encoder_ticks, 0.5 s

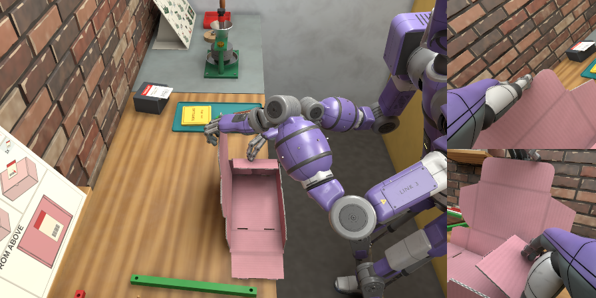R joints 19 14 -8 119 32 -53 12, 474 -86 866, 23 48 -85, 95 9 31, 93, tips 15 -7 124, 21 101 125, 4 101 126, -13 102 122. L joints 81 23 -49 102 30 -81 38, 598 23 1034, 21 -6 -98, -93 29 -21, 0, tips 67 -94 80, 24 -82 105, 4 -84 111, -14 -78 106. Torso joints 452. Base. Camera 566 803 1752, 4 -73 -69, -100 -5 -1
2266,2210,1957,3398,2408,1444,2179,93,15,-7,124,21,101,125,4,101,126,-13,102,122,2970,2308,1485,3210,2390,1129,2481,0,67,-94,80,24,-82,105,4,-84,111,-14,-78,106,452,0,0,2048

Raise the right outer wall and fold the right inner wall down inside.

2271,2212,1954,3390,2410,1436,2179,78,15,-5,125,21,101,125,3,95,127,-12,102,122,2947,2342,1478,3344,2389,1051,2545,0,65,-96,80,24,-80,105,4,-84,111,-14,-78,106,452,0,0,2048
